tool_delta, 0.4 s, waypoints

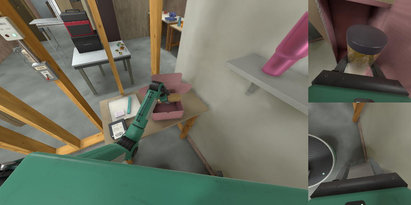R 396 796 26, 24 91 34, 87 -36 35, 62. L 100 588 540, 41 84 35, -11 -33 94, 67. Base. Head 7 50. Camera 1590, 0 76 64, 100 0 0

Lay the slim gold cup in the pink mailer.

R500500500500500500500 L535486581500500500490 B500500500
